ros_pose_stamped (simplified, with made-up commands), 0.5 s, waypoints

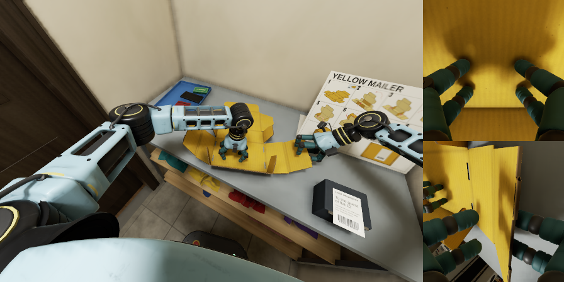R 505 -241 886, -5 60 -80, 6 -80 -60, 25, tips 19 -21 109, 19 21 109, -19 21 109, -19 -21 109. L 467 5 838, 0 0 -100, 7 -100 0, 49, tips 19 31 131, 19 -34 131, -19 -33 131, -19 36 132. Base. Head 14 52. Camera 123 16 1358, 60 15 -79, 23 -97 0
right_pose: {position: {x: 0.5049, y: -0.2405, z: 0.8859}, orientation: {x: -0.948, y: -0.035, z: 0.012, w: 0.316}}
right_gripper: {position: 0.0255}
right_thumb: {thumb_x: 0.0185, thumb_y: -0.0211, thumb_z: 0.1093}
right_index: {index_x: 0.0186, index_y: 0.0206, index_z: 0.1092}
right_middle: {middle_x: -0.0186, middle_y: 0.0209, middle_z: 0.1092}
right_ring: {ring_x: -0.0186, ring_y: -0.0206, ring_z: 0.1089}
left_pose: {position: {x: 0.4669, y: 0.0051, z: 0.8377}, orientation: {x: 0.999, y: 0.034, z: 0.000, w: 0.001}}
left_gripper: {position: 0.0485}
left_thumb: {thumb_x: 0.0187, thumb_y: 0.0309, thumb_z: 0.1313}
left_index: {index_x: 0.0186, index_y: -0.0338, index_z: 0.1314}
left_middle: {middle_x: -0.0186, middle_y: -0.0331, middle_z: 0.1314}
left_ring: {ring_x: -0.0186, ring_y: 0.0360, ring_z: 0.1318}
base: {forward: 0.0000, left: 0.0000, turn_left: 0.000}
head: {pan: 0.236, tilt: 0.903}

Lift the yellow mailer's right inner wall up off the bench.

right_pose: {position: {x: 0.4991, y: -0.1483, z: 0.9379}, orientation: {x: -0.953, y: -0.036, z: 0.012, w: 0.299}}
right_gripper: {position: 0.0247}
right_index: {index_x: 0.0186, index_y: 0.0203, index_z: 0.1090}
right_middle: {middle_x: -0.0186, middle_y: 0.0207, middle_z: 0.1091}
right_ring: {ring_x: -0.0186, ring_y: -0.0207, ring_z: 0.1088}
left_pose: {position: {x: 0.4661, y: 0.0066, z: 0.8266}, orientation: {x: 0.999, y: 0.035, z: -0.002, w: 0.000}}
left_gripper: {position: 0.0482}
left_thumb: {thumb_x: 0.0195, thumb_y: 0.0338, thumb_z: 0.1314}
left_index: {index_x: 0.0186, index_y: -0.0315, index_z: 0.1322}
left_middle: {middle_x: -0.0186, middle_y: -0.0241, middle_z: 0.1303}
left_ring: {ring_x: -0.0186, ring_y: 0.0223, ring_z: 0.1305}
base: {forward: 0.0000, left: -0.0002, turn_left: -0.001}
